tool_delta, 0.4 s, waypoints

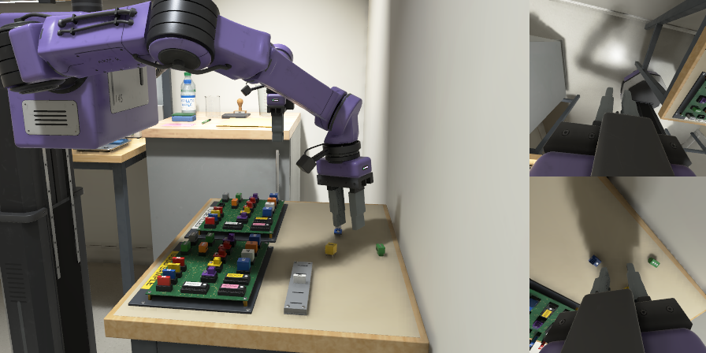R 158 312 886, 12 99 -1, 70 -10 -71, 33. L 36 230 1370, 1 100 0, -14 0 -99, 19. Base. Camera 357, 0 24 97, 100 1 0

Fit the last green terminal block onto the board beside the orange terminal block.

R491572508497503582500 L500500500 B500500500
